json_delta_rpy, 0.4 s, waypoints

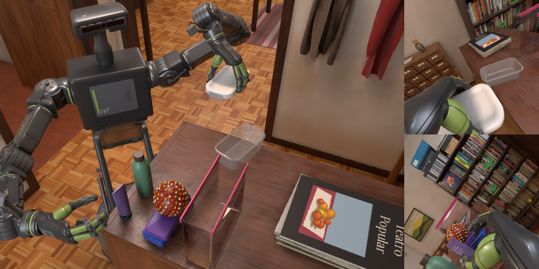R 667 -114 1253, -25 97 8, 97 25 0, 47, tips 15 16 125, 23 78 126, 6 78 125, -10 40 67, -21 39 60. L 362 339 1304, 19 -17 -97, -77 -63 -3, 94, tips 15 10 124, 21 -99 125, 4 -99 125, -12 -99 121, -28 -106 101. Camera 1224 -35 1955, -69 24 -68, 33 94 -1

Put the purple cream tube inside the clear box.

{"right": {"position": {"x": -8.5, "y": 42.3, "z": 1.2}, "rotation": {"roll": 3.6, "pitch": 0.9, "yaw": 1.8}, "grip": 0.40, "thumb": {"thumb_x": 0.0, "thumb_y": 6.3, "thumb_z": -0.6}, "index": {"index_x": 0.0, "index_y": -4.1, "index_z": -0.1}, "middle": {"middle_x": 0.0, "middle_y": -3.0, "middle_z": -0.5}, "ring": {"ring_x": -0.1, "ring_y": 0.0, "ring_z": -0.6}, "little": {"little_x": 0.6, "little_y": 0.0, "little_z": -0.7}}, "left": {"position": {"x": 0.1, "y": 0.2, "z": 0.0}, "grip": 0.82, "thumb": {"thumb_x": 0.0, "thumb_y": -39.1, "thumb_z": 3.0}, "index": {"index_x": 0.3, "index_y": 22.6, "index_z": 1.9}, "middle": {"middle_x": 0.0, "middle_y": 13.9, "middle_z": -0.6}, "ring": {"ring_x": 0.0, "ring_y": 7.1, "ring_z": 0.7}, "little": {"little_x": -0.1, "little_y": -0.1, "little_z": -0.1}}}
